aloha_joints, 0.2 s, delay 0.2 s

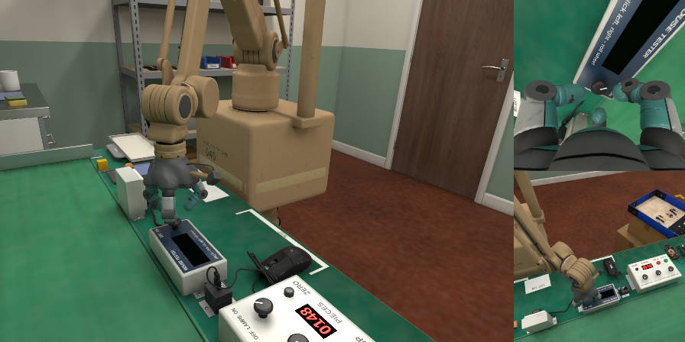R joints -38 51 156 0 90 38, 441 318 89, 0 1 -100, 100 0 0, 41, tips 0 -31 110, 27 16 109, -27 16 110. Torso joints 141. Camera 660 924 431, -53 -76 -37, -83 56 3
[-0.658, 0.893, 2.729, 0.002, 1.565, 0.656, 0.31, 0.000, -0.031, 0.110, 0.027, 0.016, 0.109, -0.027, 0.016, 0.110, 0.141]

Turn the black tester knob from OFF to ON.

[-0.658, 0.960, 2.771, 0.003, 1.574, 0.657, 0.31, 0.000, -0.031, 0.109, 0.028, 0.016, 0.109, -0.027, 0.016, 0.109, 0.141]
